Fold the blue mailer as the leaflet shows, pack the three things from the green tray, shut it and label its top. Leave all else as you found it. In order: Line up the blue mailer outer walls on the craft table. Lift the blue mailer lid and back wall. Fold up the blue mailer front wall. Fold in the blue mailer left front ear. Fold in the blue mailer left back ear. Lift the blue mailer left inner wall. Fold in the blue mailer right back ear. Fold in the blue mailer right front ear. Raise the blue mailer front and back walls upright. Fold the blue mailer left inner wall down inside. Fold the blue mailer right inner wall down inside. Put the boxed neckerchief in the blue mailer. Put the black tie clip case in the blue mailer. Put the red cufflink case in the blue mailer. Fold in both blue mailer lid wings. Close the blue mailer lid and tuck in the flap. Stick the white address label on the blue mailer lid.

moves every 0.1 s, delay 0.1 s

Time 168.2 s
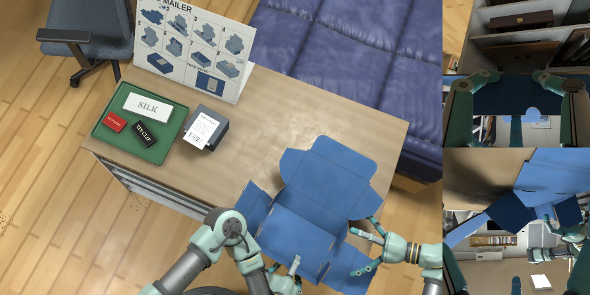C570 R592806284413541529454454424142t500391627i595555629m406555629e610778204 L547820264537569562408536516061t500539647i533480647m467481647e494751284

L507499504
L508498506500497500500
L510498509500495499500
L511498512500493499500
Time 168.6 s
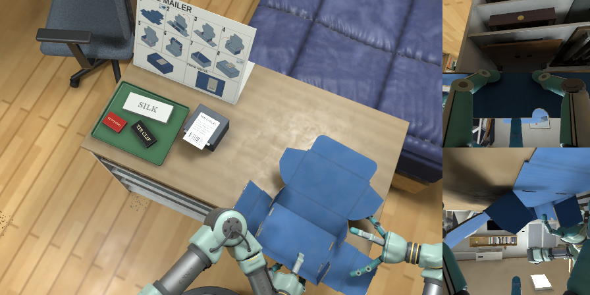C570 R592806284413541529454454424142t500391627i595555629m406555629e610778204 L550820266536569563408536513061t500539647i534480647m467481647e495752284

L511499514500493500500
L511499514500493500500
L509499512500494500500
L506498507
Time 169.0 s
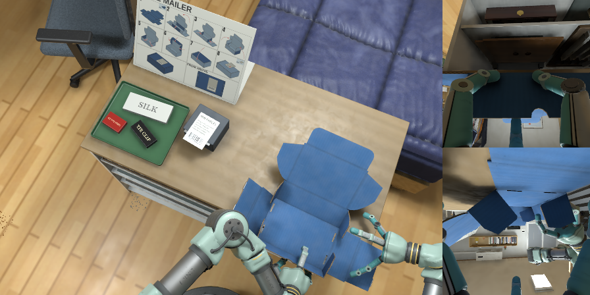C570 R592806284413541529454454424142t500391627i595555629m406555629e610778204 L554820271531569565407536506061t500539647i534480647m467481647e495752283

L501496501
L494488487
L487478475499500500500m501501500
L481467475494503500500t500493499i491506498m509506498e498474503
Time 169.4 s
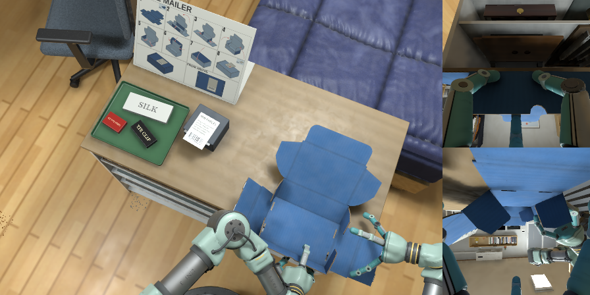C570 R592806284413541529454454424142t500391627i595555629m406555629e610778204 L554818270529569566407536504061t500539647i534480647m467481647e496751282

L480461485489505501500t500497500i497502500m503502500e479476520
L480462500484507502500t500498500i497502500m503502500
R497499500 L484467510482508502500t500492498i491505497m509505497
L488475517482508501500t500499500i499501500m501501500
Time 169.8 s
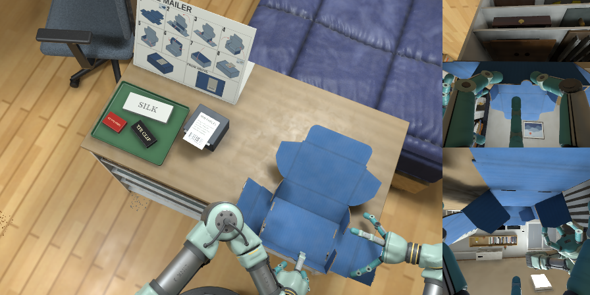C570 R592806284413541529454454424142t500391627i595555629m406555629e610778204 L548807265532578554406535504051t500535646i529483646m472484646e492743286

L492482522482508501500t500494499i493504498m507504498
L496490525483509500500t500500501i500500502m500500502
L499497528483509500500t500497501i498501501m502501501e451534521
L502504530484509499500t500497501i498501501e458539514
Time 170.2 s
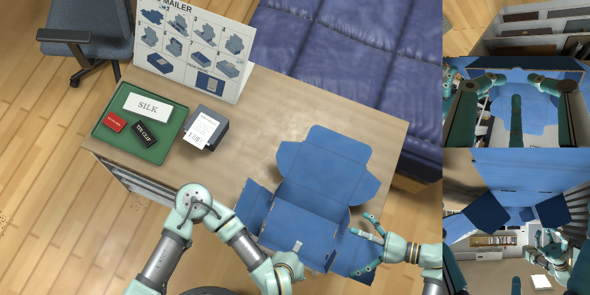C570 R592806284413541529454454424142t500391627i595555629m406555629e610778204 L546802272535588533407535506040t500530646i524486646m477487646e474746297

L503509531484509499500t500496500i497502500m504502500
L505513530485508499500t500495500i497502500
L505516528485508499500t500495500i497502500m504502500
L506519525486508498500t500496500i497502500m504502500
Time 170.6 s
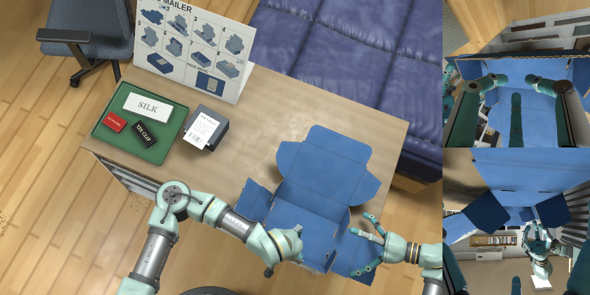C570 R592806284413541529454454424142t500391627i595555629m406555629e610778204 L547805282538592512407537508032t500524646i521488646m480488646e461757301

L505521524486508497500t500495500i496502500m504502500
L505522522486508497500t500495500m504502500
L504522521486507497500t500495500i496502500m504502500
L504522519487507497500t500495500i496502500m504502500
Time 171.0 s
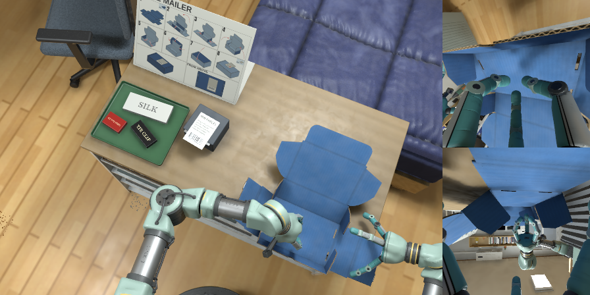C570 R592806284413541529454454424142t500391627i595555629m406555629e610778204 L550814290541591491410541510020t500517646i517491646m485491646e456769300

L503521516488506497500m503502500
L502514510492505498500t500498499i498501499m502502499
L500507505t500494497i492505496m508505496
Lt500500501i498501500m500500501
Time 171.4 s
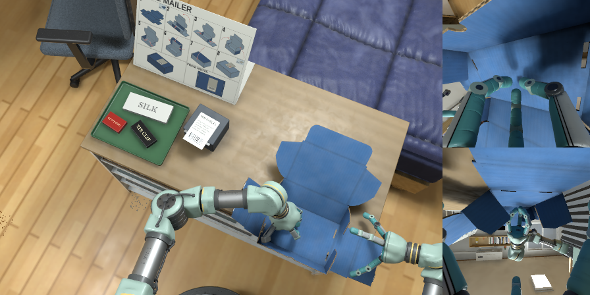C570 R592806284413541529454454424142t500391627i595555629m406555629e610778204 L551819294542588478411545510013t500514646i513492646m488493646e456774298

Lt500498499i497502499m504502498
Lt500493497i492505496m509505495
Lt500502501i502499502m497499501
R494501501 L499499498
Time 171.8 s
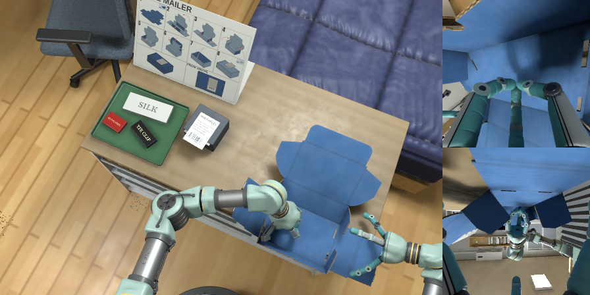C570 R592806284413541529454454424142t500391627i595555629m406555629e610778204 L551820294542588478411545511001t500509644i508496644m493496644e456774298

R486505503 L500498497
R479509505t500501500i500501500m499500499 L500501496500501500500
R475511506 L500506497
R475509507500501500500i499500500 L499510498
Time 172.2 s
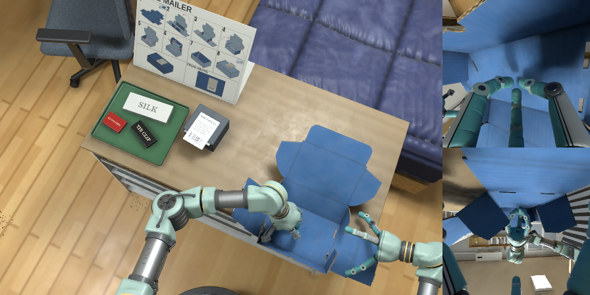C570 R587809285413541529454454424142t500392627i596555628m406554630e608781204 L551820294542588478411545511012t500514647i512493647m488494646e457775298

R473505509m499501499 L499511499
R474500506m499501499 L499509500
R477499498e494514496
R482499490500501500500 Lt500505503
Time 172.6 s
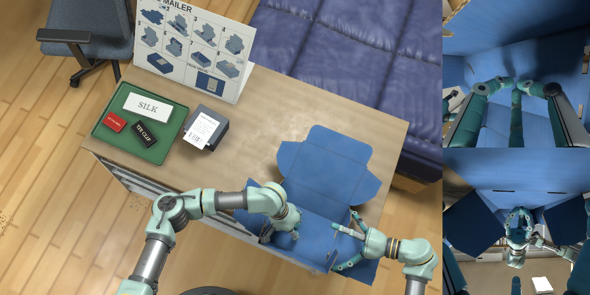C570 R580810287413541529453454425142t500392627i593554631m405555629e607785204 L551823294542588478411545511009t500509644i512493647m488494646e457776297

R484499484500502500500 L500504499t500508504
R485499486500505500500t500502502i501500500m502499501 Lt500509505
R487499493500508501500 Lt500510505
R490499499500508501500t500503503 Lt500512505
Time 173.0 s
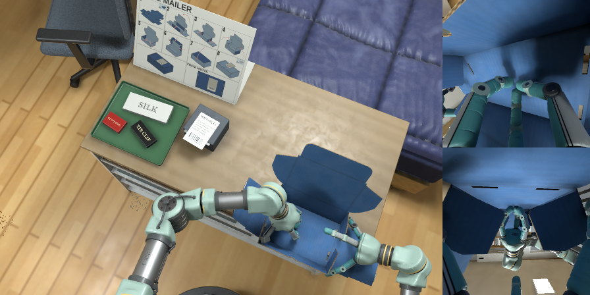C570 R575810284415541533450455426142t500391627i594554630m407554631e606790197 L551823294542588478411545511008t500508644i512493647m488494646e457776297

Lt500513506
Rt500502502i500501500m501499501 Lt500513506
Rt500504503i495498504m505497504 Lt500514506
Rt500508506i487493510m512493509 Lt500515506
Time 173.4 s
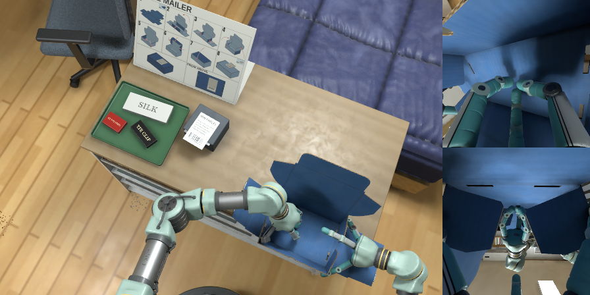C570 R574810284417541538446455429142t500391627i595555629m410552633e606793193 L551822294542588478411545512009t500510644i512493647m488494646e457776297

Rt500514509i479488515m520489512
R498500501t500516510i478488514m521488511 Lt500516507
Rt500520511i477487512m522487507 Lt500516507
R496501502t500523513i478487510m520488507 Lt500517507
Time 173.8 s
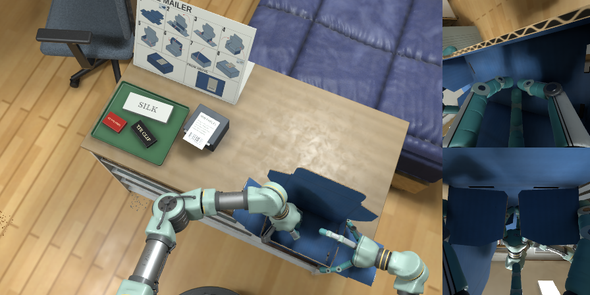C570 R575811284417541538445455429142t500401634i581546640m434538646e606793193 L551822294542588478411545512010t500511645i512493647m488494646e457776297

Rt500516510i487492506m508495503 Lt500517506
R495500502t500505503i495496503m498501500 Lt500517506
R495500502t500497497i502499500m491505497 Lt500518506
Rt500496496i503500499m491505497
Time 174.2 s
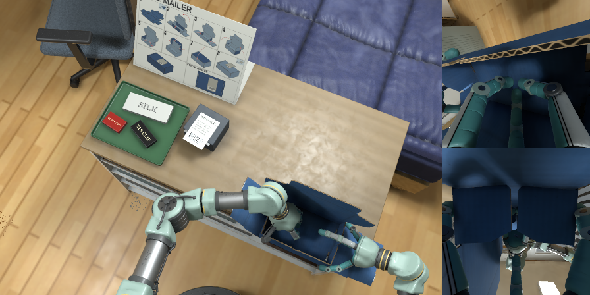C570 R575811284418541539445455430142t500404636i579547639m440534648e606793193 L551822294542588478412545512011t500512646i512493647m488494646e457776297

Rt500497497 Lt500518506
Lt500519506
hold
R499500500t500500501m503498501
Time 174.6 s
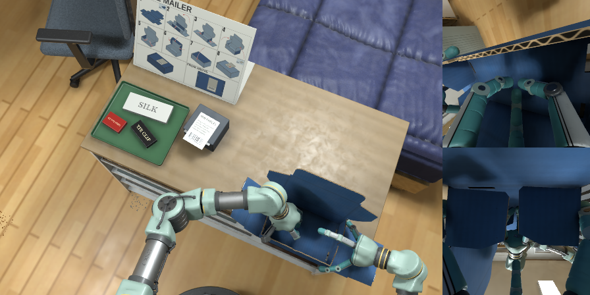C570 R574811284417541538446455429142t500399632i583549637m433538646e606793194 L551822294542588478412545512011t500512646i512493647m488494646e457776297

Rt500504504i493495505m510494503
R500500499t500510507i485491508m519489504
R501501499t500517509i476485510m527485502
R501501499t500517509i476484510m524486501
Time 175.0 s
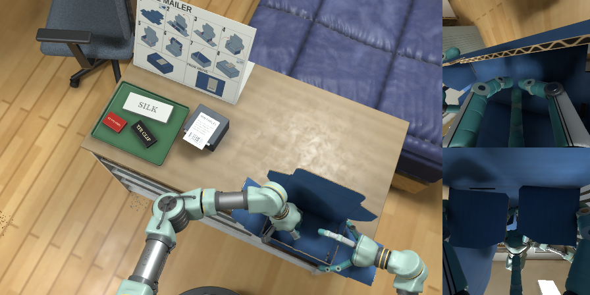C570 R574811284417541538446455429142t500401634i579548639m447531649e606793194 L552822294542588478412545512011t500513646i512493647m488494646e457776297

Rt500518509i476482510m518490498
R500500500t500515507i482483509m507496498
Rt500509505i490486507m494503499
Rt499506504i495488506m486508501
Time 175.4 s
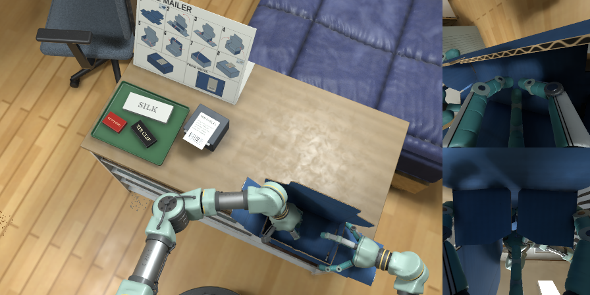C570 R575811284417541538445456429132t500405637i575549641m467519648e606793193 L552822294542588478412545512011t500513646i512493647m488494646e457776297

Rt499504502i497489504m484509500
Rt499503502i499491503m487508500
Rt499503501i499492502m490506499
Rt499503502i500494502m493504499
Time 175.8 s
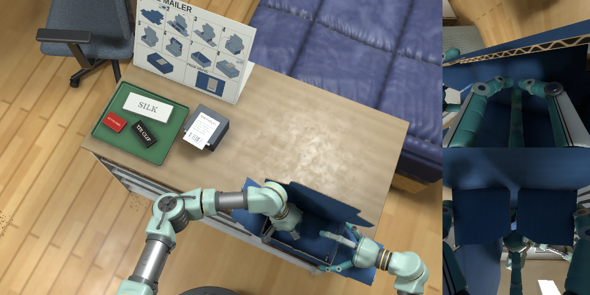C570 R575811284417541538445455429142t500402636i578548641m450529649e606793193 L552822294542588478412545512011t500513646i512493647m488494646e457776297

Rt499502502i500495502m494503499
Rt499502501i500496501m495503499 L498506499
Rt500502501 L498498499
Rt500502501 L497488498t500520506i501499500m499499500
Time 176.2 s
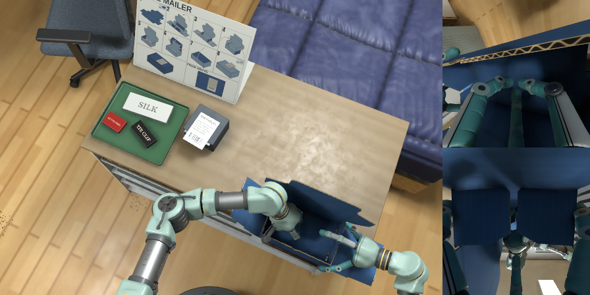C570 R575811284417541538446454429142t500401636i580548640m443533647e606793193 L552822294542588478412545512011t500513646i512493647m488494646e457776297

Ri499496502 L492478496499500500500
Rm499501500 L486470494499500498500t500517504i503498500m497498501
Rt500502501i499496502 L478461494499501496500t500504500m497498500
L471454498499502495500t500492496i504498500m496497500
